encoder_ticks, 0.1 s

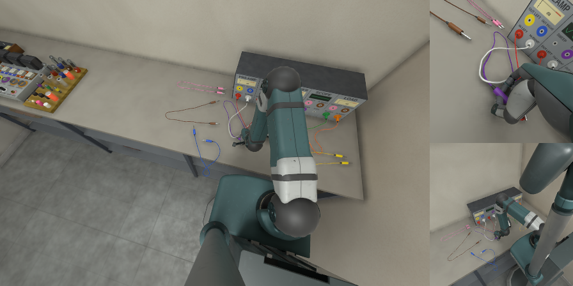R joints -17 67 123 -48 12, 457 146 848, -1 13 -99, 99 13 1, 4, tips 18 32 106, 18 58 108, 7 44 66. Torso joints 827. Base. Camera -2 189 1756, 40 11 -91, 26 -96 0
1852,2814,3445,1501,2187,4,18,32,106,18,58,108,7,44,66,827,0,0,2048

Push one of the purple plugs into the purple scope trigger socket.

1839,2810,3454,1504,2091,1,18,33,106,19,54,107,7,44,68,827,0,0,2048
